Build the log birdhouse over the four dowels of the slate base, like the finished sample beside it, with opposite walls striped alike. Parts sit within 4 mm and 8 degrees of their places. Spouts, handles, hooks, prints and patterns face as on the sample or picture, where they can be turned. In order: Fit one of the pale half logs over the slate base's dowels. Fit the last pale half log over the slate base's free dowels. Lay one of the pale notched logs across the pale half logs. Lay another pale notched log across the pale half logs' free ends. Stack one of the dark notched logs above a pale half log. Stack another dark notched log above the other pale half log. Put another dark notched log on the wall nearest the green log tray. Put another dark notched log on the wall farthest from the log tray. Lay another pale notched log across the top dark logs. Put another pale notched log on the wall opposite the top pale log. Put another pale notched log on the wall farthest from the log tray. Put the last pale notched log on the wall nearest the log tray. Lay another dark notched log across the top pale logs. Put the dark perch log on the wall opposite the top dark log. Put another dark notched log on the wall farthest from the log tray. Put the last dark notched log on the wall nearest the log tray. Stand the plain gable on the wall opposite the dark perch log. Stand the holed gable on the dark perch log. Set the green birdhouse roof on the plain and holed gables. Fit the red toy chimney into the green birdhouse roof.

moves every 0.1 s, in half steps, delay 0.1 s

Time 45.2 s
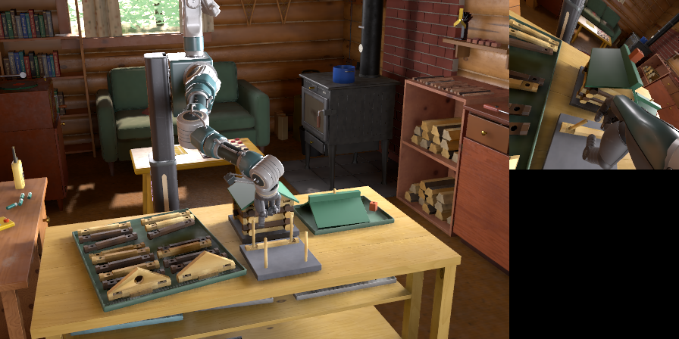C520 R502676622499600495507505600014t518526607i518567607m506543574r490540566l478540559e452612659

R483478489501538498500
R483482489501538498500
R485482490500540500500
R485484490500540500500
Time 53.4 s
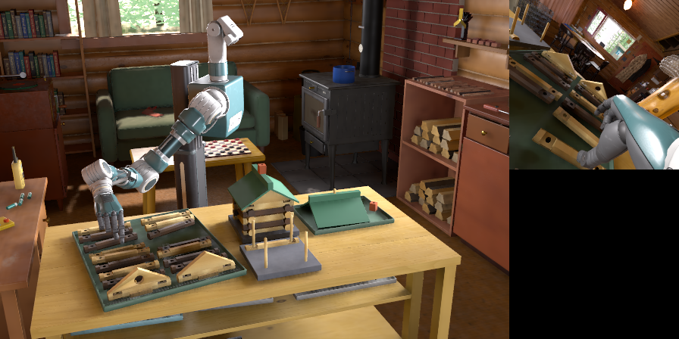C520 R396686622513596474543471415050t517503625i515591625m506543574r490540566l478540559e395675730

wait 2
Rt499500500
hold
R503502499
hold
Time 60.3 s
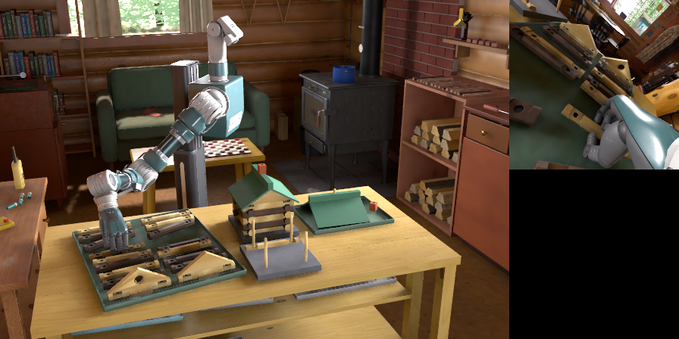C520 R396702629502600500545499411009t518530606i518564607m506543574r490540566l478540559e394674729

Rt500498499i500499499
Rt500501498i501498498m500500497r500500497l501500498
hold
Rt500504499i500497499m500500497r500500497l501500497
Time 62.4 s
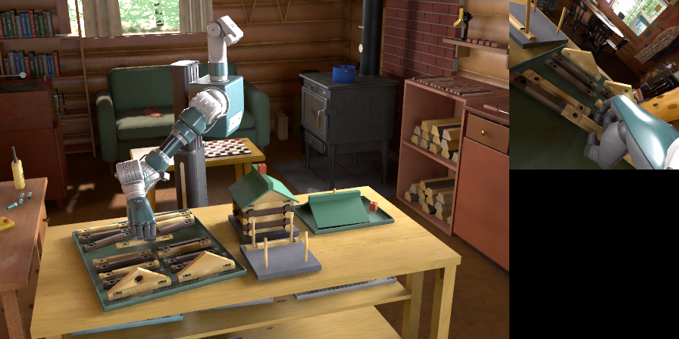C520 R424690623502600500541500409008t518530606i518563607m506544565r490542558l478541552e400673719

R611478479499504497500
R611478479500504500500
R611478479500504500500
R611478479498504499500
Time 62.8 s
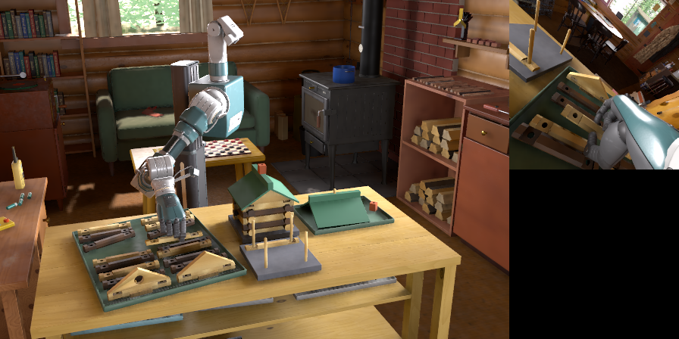C520 R447685618502600500538500408008t518530606i518563607m506544565r490542558l478541552e407671707

R611478479498504499500
R611478479500504500500
R611478479500504500500
R610478481
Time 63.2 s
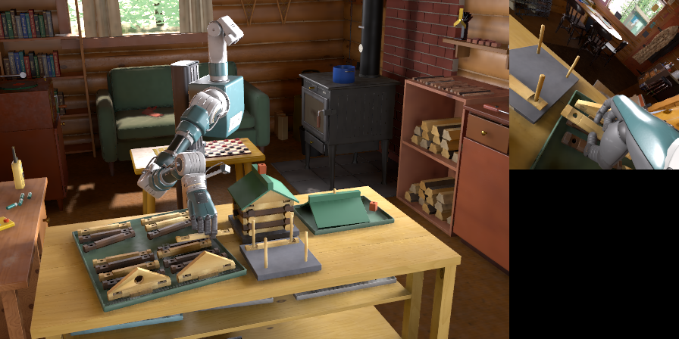C520 R470681613502600501535500406008t518530606i518563607m506544565r490542558l478541552e417665695

R610478481498504499500
R610478481
R610478481499504497500
R606478480501504498500
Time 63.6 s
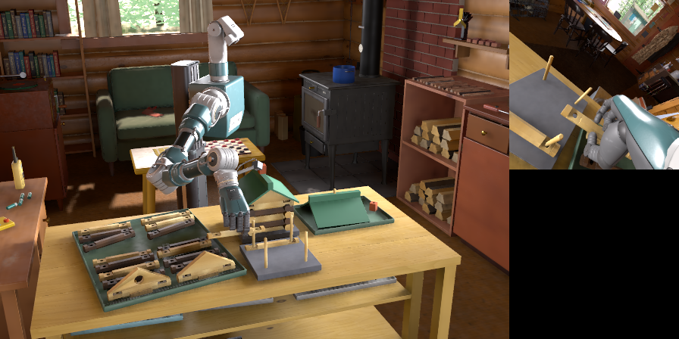C520 R491677608501600500533500406008t518530606i518563607m506544565r490542558l478541552e425657686

R593480482500504500500
R582480484498504499500
R574484486499504497500e575484484
R567488489
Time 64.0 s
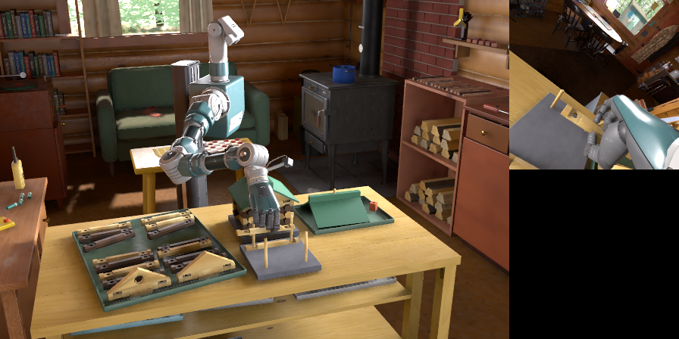C520 R511672603501600500530500405008t518530606i518563607m506544565r490542558l478541552e438645677

R555494493
R536506500498500499500
R517514504
R505510503
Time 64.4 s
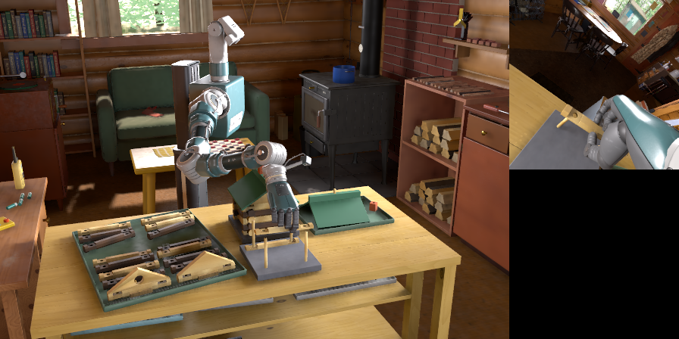C520 R523671601502600501529500404008t518530606i518563607m506544565r490542558l478541552e451645676

R501504503
hold
hold
hold
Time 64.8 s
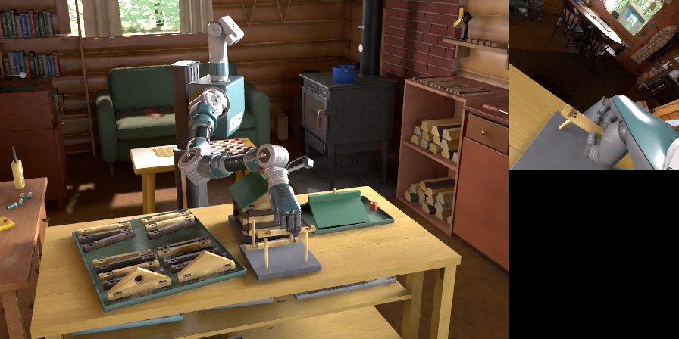C520 R524673600502600500529499404008t518530606i518563607m506544565r490542558l478541552e452646676

R498498503499500497500
R496498502501500496500
R496502502501498496500
R496506502502498497500
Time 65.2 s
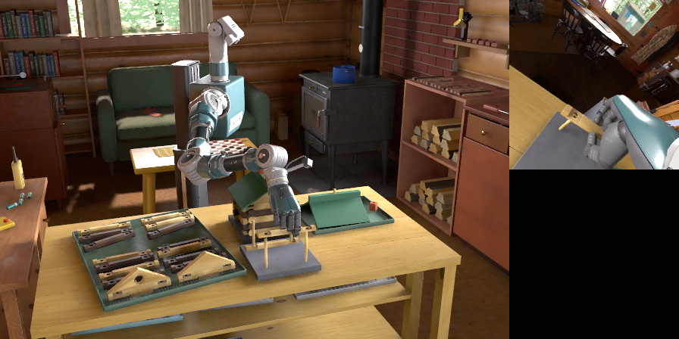C520 R524673600504600500530499405008t518530606i518563607m506544565r490542558l478541552e451646676

R496510502
R498512503
hold
hold
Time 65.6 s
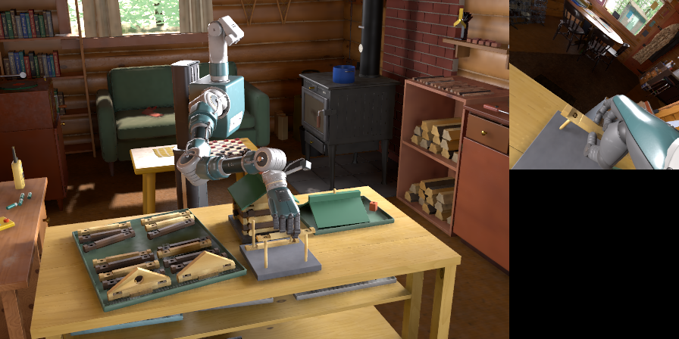C520 R523675600505600501530500405008t518530606i518563607m506544565r490542558l478541552e451647676

hold
R497518505
R497538505
R497558505
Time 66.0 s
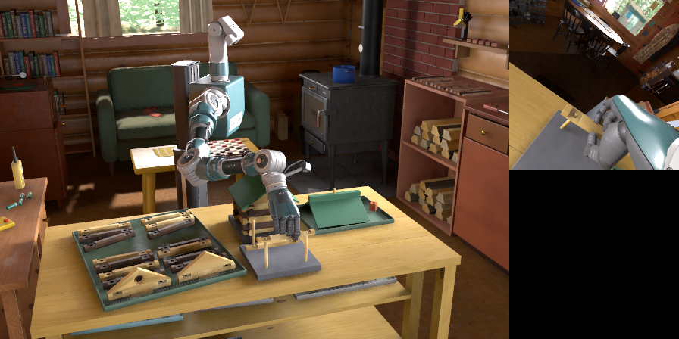C520 R523679600505600501530500405008t518530606i518563607m506544565r490542558l478541552e450648677

R497566505
R494568506
R494564506
R496548507
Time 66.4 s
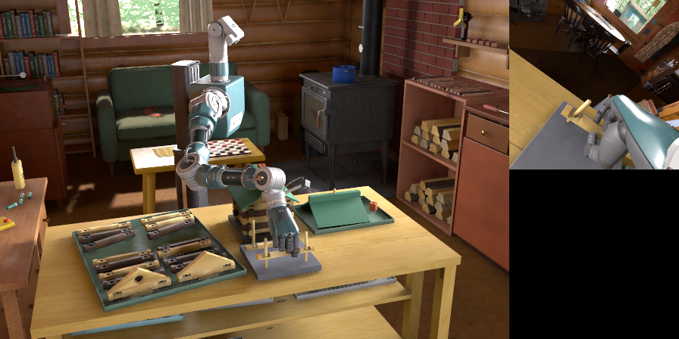C520 R523691600505600501530500405008t518531606i518564607m506544565r490542558l478541552e450652678

R496532507
R496518507t501501499i501495498r499501500
R497512505
R497508505t500501500
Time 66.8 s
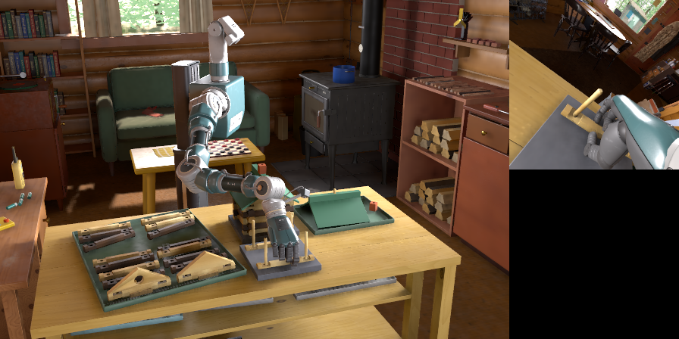C520 R523697600505600501530499405008t518531606i518564607m506544565r490542557l478541552e449655680

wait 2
R498500506i500497499
R499498504t500500499i500500501
Rt500499500i500501500
Rt500498500i500502500
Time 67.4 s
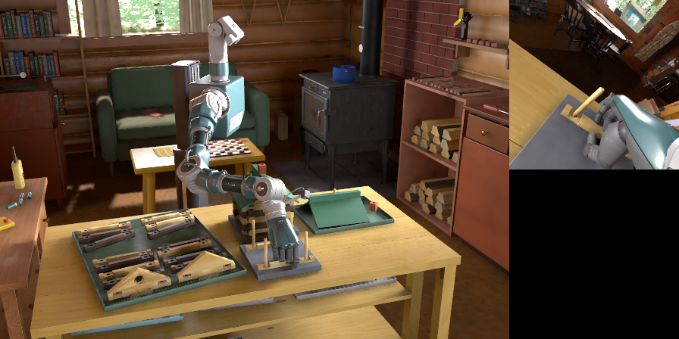C520 R523697600505600501530500405008t518531606i518564608m506544565r490542558l478541552e450655680

Rt500497500i500503499
Rt500497500i500503500
Rt500497500m500500503r500500502l500500502
R497496505t499498501m500499506r500498503
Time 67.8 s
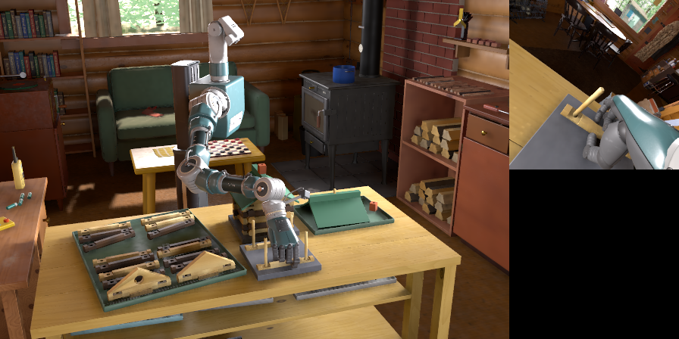C520 R523697600505600501530500405013t518528606i518567607m506544565r490542558l478541552e450655680

R497494505i499501500m500500506r501498504l501498504
R498482503m500500506r500500502l500499503
R499470504m500500504r500500502
R499464504r500500502l500500502
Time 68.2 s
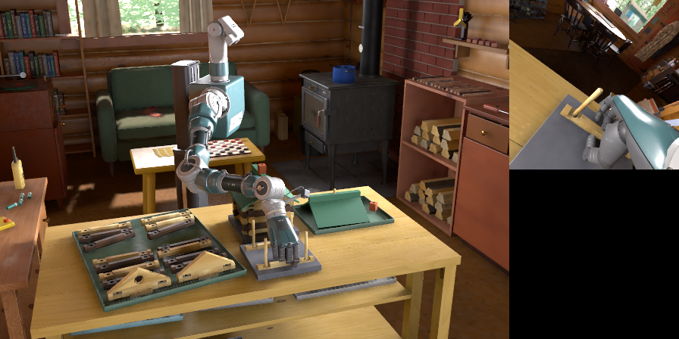C520 R523695600505600501530500405015t517526606i517568607m506544572r490541561l478540556e450654679

R497468505r500500502
R498480503m500500501r500500502
Rr500500502l501500501
R499498504r500500502
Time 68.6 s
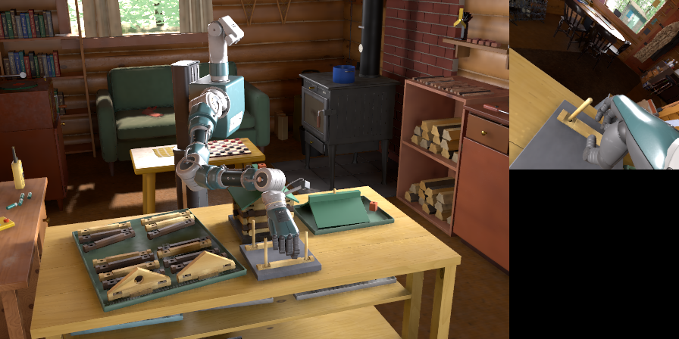C520 R523690600505600501530500405015t517526607i517568607m506543574r490541564l478540558e450653679

Rl500500501
Rr500499501
Rl500499501
R495500504
R493500507
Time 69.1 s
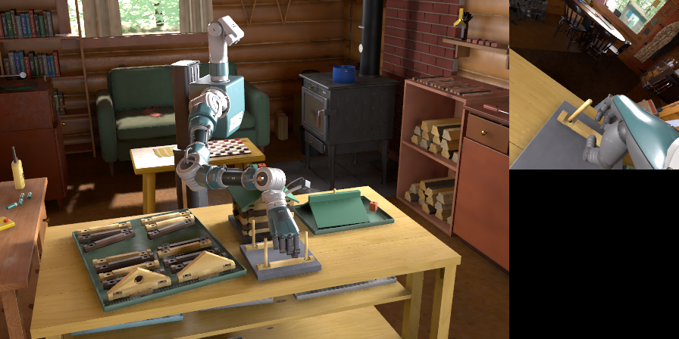C520 R523689600505600501530500405015t517526607i517568607m506543574r490540566l478539559e450653679

hold
R497498505
hold
hold
Ri500500501
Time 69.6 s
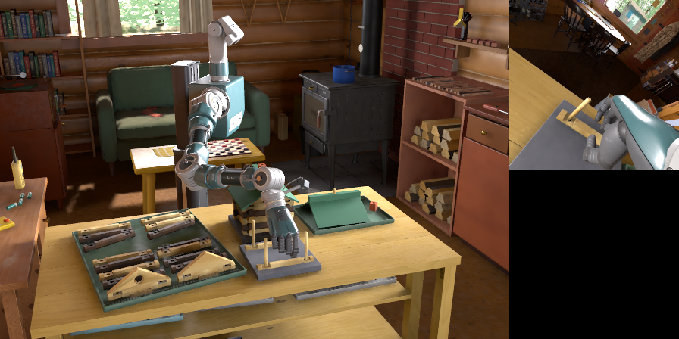C520 R523689600505600501530500405015t517526607i517568607m506543574r490540566l478539559e449652679

Rt501497505i500504507m500500505
Rt501487514i501517516m499506525
Rt501473517i504530516m498532545
Rt498467512i505530509m501557544
Rt498476504i502515502m503557527
